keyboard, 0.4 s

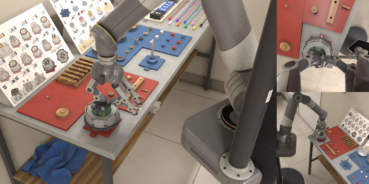R -104 753 910, -3 100 0, 97 2 -24, 8, tips 0 -17 159, 30 106 171, 0 14 161, -30 106 171. Base. Camera 862, 0 61 79, 100 -1 0

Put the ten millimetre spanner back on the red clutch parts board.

> r6 s1 l1 x8 index 0 -5 2 ring 0 -6 3
